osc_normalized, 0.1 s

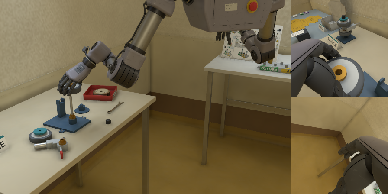R 522 -339 325, 0 0 -100, 100 0 0, 96, tips 15 -12 123, 26 105 124, 5 106 125, -16 106 122, -40 102 103. L 361 567 208, 39 21 -90, 46 -89 -1, 95, tips 15 10 124, 25 -99 125, 5 -101 125, -15 -97 122, -38 -92 108. Base. Camera -1126 723 737, 88 -31 -37, -33 -94 0

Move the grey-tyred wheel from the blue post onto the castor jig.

[0.000, 0.000, 0.000, 0.000, 0.000, 0.000, -1.00, 0.000, 0.000, 0.000, 0.000, 0.000, 0.000, 0.000, 0.000, 0.000, 0.000, 0.000, 0.000, 0.000, 0.000, 0.000, 0.040, 0.004, -0.015, -0.006, 0.006, -0.001, -0.69, 0.000, 0.000, 0.000, 0.000, 0.000, 0.000, 0.000, 0.000, 0.000, 0.000, 0.000, 0.000, 0.000, 0.000, 0.000, 0.000, 0.000, 0.000]
